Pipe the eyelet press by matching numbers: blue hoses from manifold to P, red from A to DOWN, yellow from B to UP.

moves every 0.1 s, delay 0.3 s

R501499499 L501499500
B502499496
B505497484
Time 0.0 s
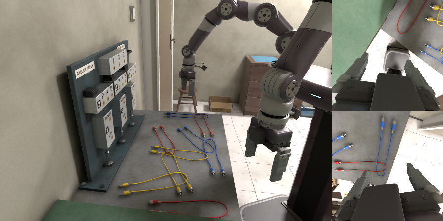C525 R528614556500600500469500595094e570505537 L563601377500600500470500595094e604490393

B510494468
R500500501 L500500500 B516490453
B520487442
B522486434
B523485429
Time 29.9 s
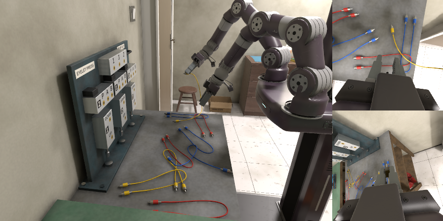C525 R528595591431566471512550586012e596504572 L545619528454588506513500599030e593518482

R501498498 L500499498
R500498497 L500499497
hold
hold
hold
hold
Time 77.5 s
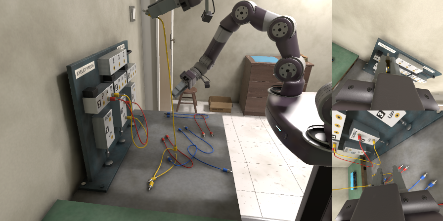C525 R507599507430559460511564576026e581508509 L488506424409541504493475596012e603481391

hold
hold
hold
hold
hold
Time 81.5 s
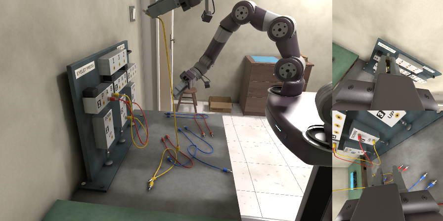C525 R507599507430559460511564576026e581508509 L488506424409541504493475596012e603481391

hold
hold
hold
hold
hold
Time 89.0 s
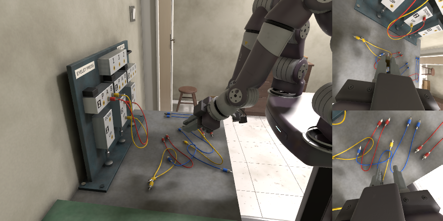C525 R541619460460588525551500586029e584503457 L515595421441566547512450586012e579494390

hold
hold
hold
R501500501 L501499501
hold
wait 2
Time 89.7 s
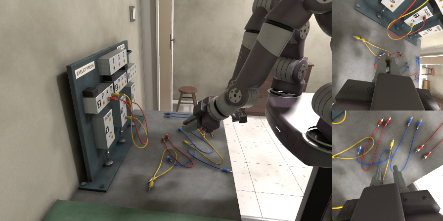C525 R541619460460588524551500586029e584503457 L515595421441566547512450586012e579495390

R494504506502505502500
R487510512503511505500
R482515517506518507500
R479517521508523509500
R477519523508524508500
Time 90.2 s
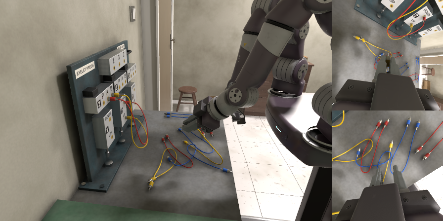C525 R540620461459588526553500585029e583504457 L515595421441566547512450586012e579495390

R477519522507521507500
R481516518504513504500
R487512513
R494506507
hold
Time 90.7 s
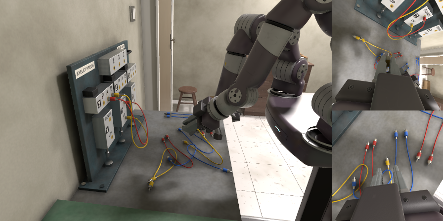C525 R527630472464578552582499557029e570519452 L514595421441566547512450586012e579495390

R501499500501500501500
hold
hold
R496515508499498500500
R492530515499497500500
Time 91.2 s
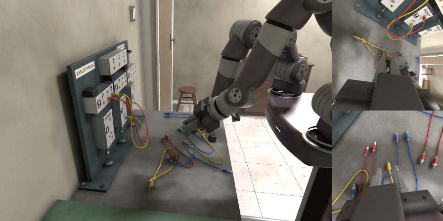C525 R524633474464577553583500556029e566524453 L515595421441566547512450586012e579495390

R492533515
R495527510
R499519505
R500512501
R501506500
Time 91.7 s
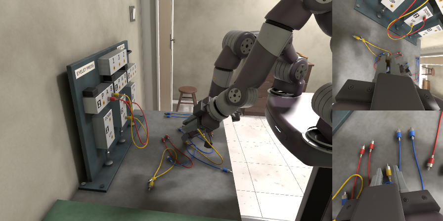C525 R521644480463577552582500558029e562532456 L514595421442566547512450586012e579495390

hold
hold
R501504500500500500471
hold
hold
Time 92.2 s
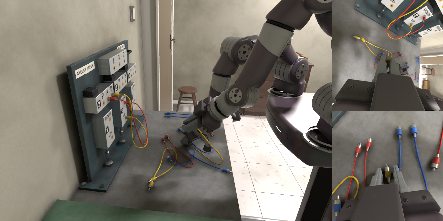C525 R521648480463576553582500558029e560538456 L515595421441566547512450586012e579495390

R499504500
R499501500 L498500501
R499489500 L489507505501500500500
R498474501498499500500 L478515510503500500500
R494457502493498500500 L467523515505500500500
R488447503487497500500 L459528519506500500500
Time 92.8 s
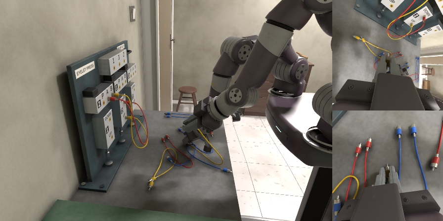C525 R521648480463576553582500558012e560538456 L515595421441566547512450586012e579495391

R483444505483495501500e520445534 L455530520506500500500
R479444506480493503500e521449537 L452528520506500500500e473522505
R476445505479490506500e526457537 L449522517506500500500e464539506
R475445505480487508500e529467535 L446516514506500500500
R474443505481484510500 L443508511505499500500
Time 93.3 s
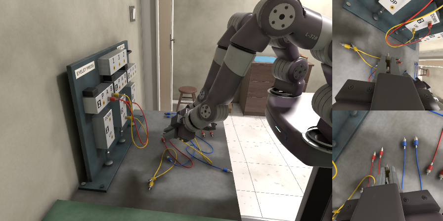C525 R517629481460582540579508561012e568515467 L498606428443563552512444582012e559509394

R473442506483483512500 L443501509
R471443507486482514500 L454498506501499500500
R467446507489481515500 L467498503
R460454507493481516500 L482498501
R453465507495483515500 L494498500500499501500
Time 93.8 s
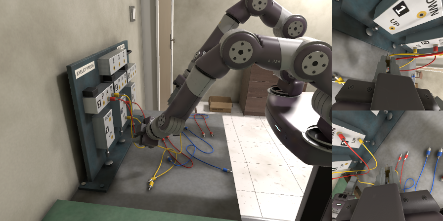C525 R503600483445583499561541568012e582499484 L470615436444559558511436576012e543528397

R446479507497485514500
R445491507499488512500
R455498506500493508500
R468499504
R484498502
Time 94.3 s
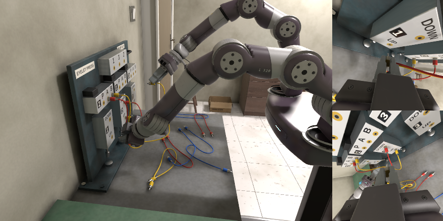C525 R479576487432564465520563575012e576504493 L458615438443559557511436576012e539532397

hold
hold
hold
hold
hold
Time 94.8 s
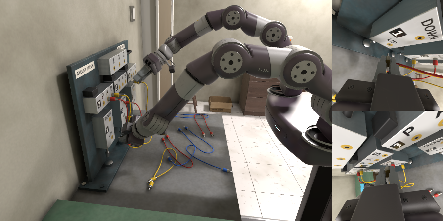C525 R465576489430559460511564576012e566512497 L457615438443559557511436576012e539532397

R500499499
hold
R501499499
hold
hold
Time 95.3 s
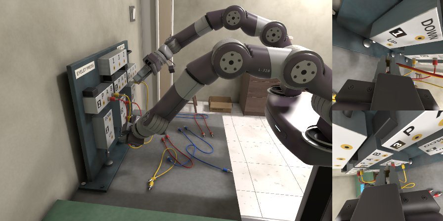C525 R464576489430559460511564576012e566513497 L457615438443559557511436576012e539532397

hold
R495498500 L494499501
R489498501 L487498501
R488499501 L487499501
R491499501 L490499501
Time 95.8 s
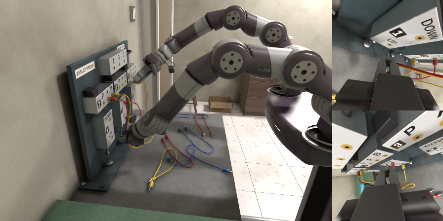C525 R464576489430559460511564576012e566513496 L457615438443559557511436576012e539532397

R493498501 L493498501
R494498502 L494498501
R494499501 L493498501
R492499501 L491498501
R490499501 L489498501
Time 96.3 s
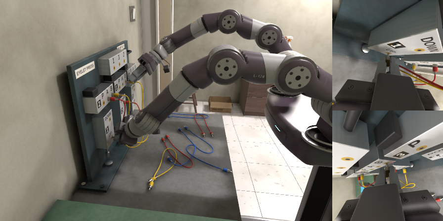C525 R459576490430559460511564576012e562516497 L451615439443559557511436576013e537536397

R489499502 L488498502
R489499502 L488498502
L488498502
hold
hold
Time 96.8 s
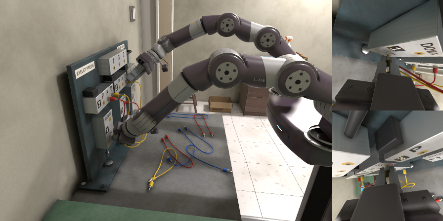C525 R457576490431560460511564576012e560520498 L450615439445560558510436576012e536539397

R493499501
hold
hold
hold
R496499501 L495498500
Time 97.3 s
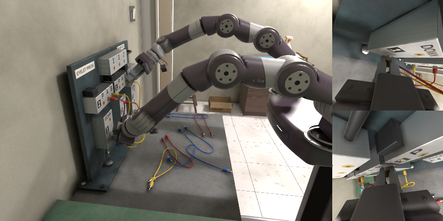C525 R456576490431560460511564576012e559520498 L450615439445560558510436576012e536539397

R500499500 L500497499
L501497499
R500499501500501501510 L501497500501499501510
R500499501500501501506 L500497500500500501507
R500499500
hold
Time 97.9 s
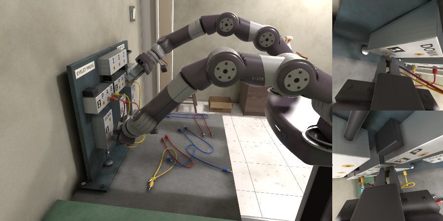C525 R456576490430559460511564576012e560519498 L450615439444559558511436576012e536538397

R502499499 L504501500
R513504493500500500500 L516505502
R523508488 L526508504
R520505491 L521504503
L510501501
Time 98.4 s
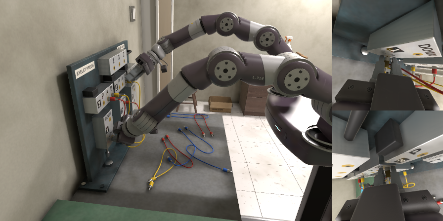C525 R456576490429559460511564576018e561518497 L450615439443559558511436576019e537537397

L502500500
hold
hold
L502498500500500500481
hold
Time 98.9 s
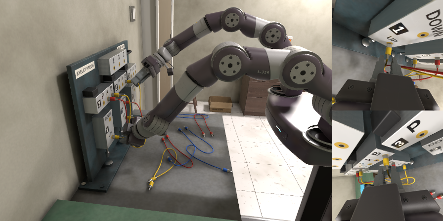C525 R463578487429559460511564576018e564514496 L458617440443559557511436576019e539534398

L501499500
hold
L500499500
L496499500
L490499501
L486498501
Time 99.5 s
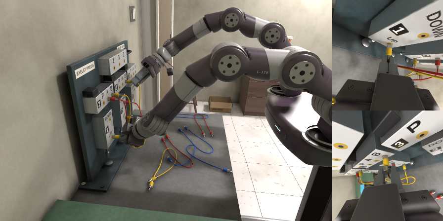C525 R463578487430559460511564576018e564514496 L457617440443559557511436576006e539534398

L482497502
L482499502501498502500
L486501503
L486499502
L488498502
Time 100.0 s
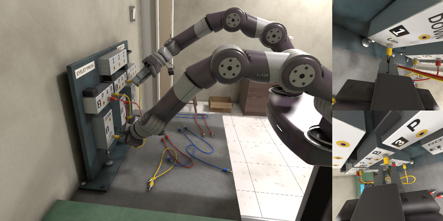C525 R464578487429559460511564576018e564515496 L456617440445560558511436576006e538537398

L494497500
L501497499
L502497499
L502497500
hold
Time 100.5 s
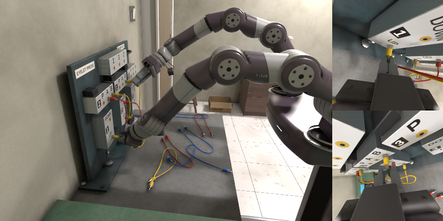C525 R463578487430559460511564576018e564515496 L456618440444560558511436576006e538537398

hold
hold
hold
R503498499
hold
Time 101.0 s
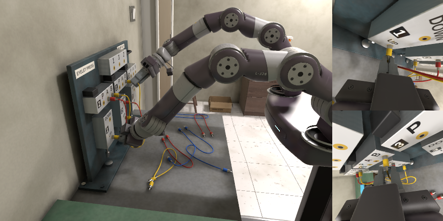C525 R462578487430559460511564576018e564514496 L456618440443559558510436576006e538535398

R503498500
hold
hold
hold
R501499499500500500482 L502498499500500500521
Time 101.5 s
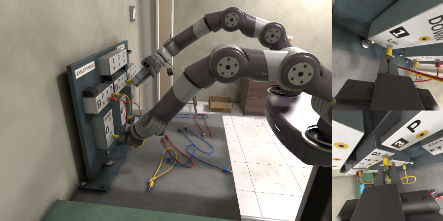C525 R463578487430559460511564576018e565514496 L456617440443559558511436576006e539535398

hold
L502498499
hold
R499499500
R495499501
R491498501
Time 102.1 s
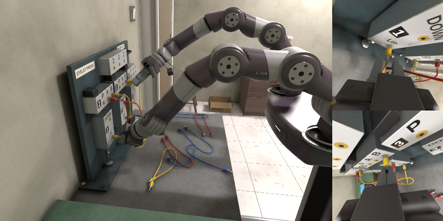C525 R463578487430559460511564576005e565514496 L456617440443559558510436576027e539535398

R488498502
R486499502
R485501501
hold
R487500501
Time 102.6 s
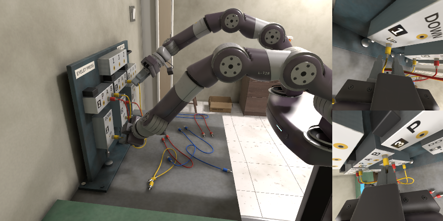C525 R463578487431560459511564576005e563516496 L457617440443559558511436576027e539535398

R492499501
R500498500 L498502500500500500500
R503498500
R504498499
hold
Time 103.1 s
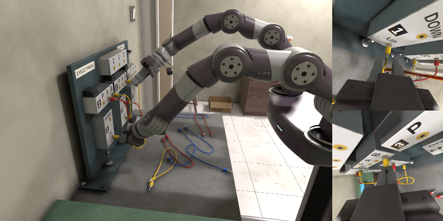C525 R462578487431560459511565576005e563516496 L457617440443559558511436576027e539536398

hold
hold
hold
hold
L503498499
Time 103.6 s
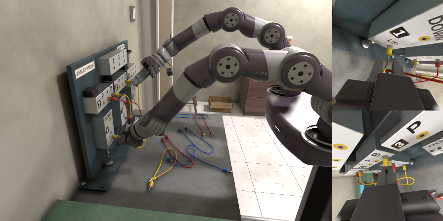C525 R462578487430559460511564576005e564514496 L456617440443559558511436576027e539535398

hold
hold
hold
R504498500500500500521
hold
hold
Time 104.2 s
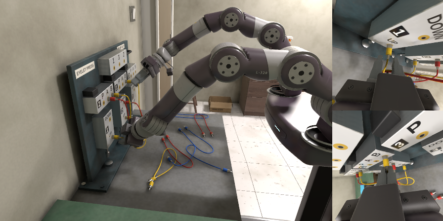C525 R462578487430559460511564576005e565514496 L456617440443559558511436576027e539535398

hold
R501499500 L501499500
R510494502 L508494495
R523488505 L518489489
R538485506502502499500 L531485485500501500500
